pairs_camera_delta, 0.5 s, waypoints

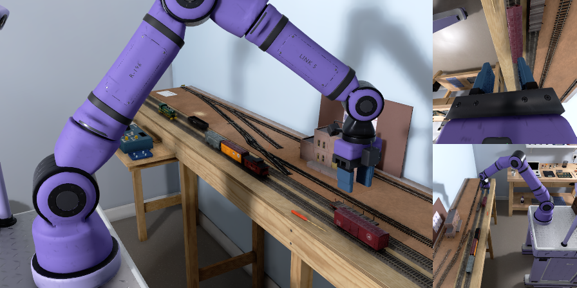R 312 86 993, 3 94 35, 88 -19 43, 46. Camera 590, -3 -94 -34

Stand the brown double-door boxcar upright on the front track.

done
